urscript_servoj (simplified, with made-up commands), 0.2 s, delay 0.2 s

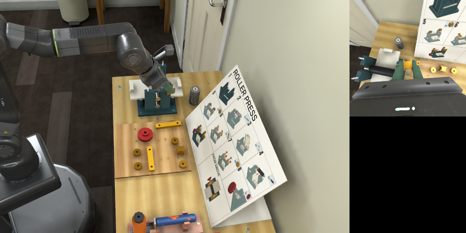R joints 15 20 72 4 54 -7, 611 -201 171, 55 -9 -83, -15 -99 0, 22. Torso joints 227. Base. Camera 198 -833 937, 37 52 -77, 85 -52 5
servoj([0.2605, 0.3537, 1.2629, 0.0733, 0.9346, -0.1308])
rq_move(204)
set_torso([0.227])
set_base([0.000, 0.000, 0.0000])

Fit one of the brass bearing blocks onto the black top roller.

servoj([-0.0048, 0.3350, 1.3284, -0.2386, 0.9189, 0.4279])
rq_move(255)
